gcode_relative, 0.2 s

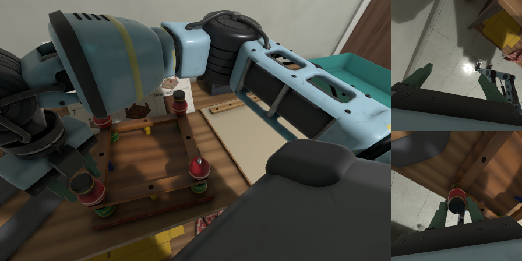R 448 18 156, 0 1 -100, 42 -91 -1, 44. L 303 547 156, 0 0 -100, 0 -100 0, 110. Base. Head -39 47. Camera 190 -50 469, 53 -43 -73, -63 -78 0

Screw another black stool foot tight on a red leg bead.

T1 G91 G1 X0.0 Y0.3 Z0.0 A-0.4 B-0.3 C23.6 S44.4
